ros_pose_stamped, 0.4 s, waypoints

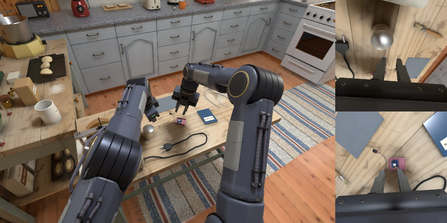R 578 -353 898, 13 14 -98, -66 -72 -19, 27. L 583 -211 912, 22 -26 -94, 97 11 20, 22. Camera 48 -37 1479, 66 -31 -69, -42 -91 0
right_pose: {position: {x: 0.5784, y: -0.3528, z: 0.8979}, orientation: {x: -0.927, y: 0.362, z: -0.036, w: 0.090}}
right_gripper: {position: 0.0267}
left_pose: {position: {x: 0.5830, y: -0.2108, z: 0.9118}, orientation: {x: 0.666, y: 0.725, z: -0.019, w: 0.173}}
left_gripper: {position: 0.0222}

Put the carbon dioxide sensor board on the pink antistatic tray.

right_pose: {position: {x: 0.5787, y: -0.3533, z: 0.9198}, orientation: {x: -0.927, y: 0.362, z: -0.036, w: 0.089}}
left_pose: {position: {x: 0.5835, y: -0.2104, z: 0.9110}, orientation: {x: 0.666, y: 0.725, z: -0.019, w: 0.173}}
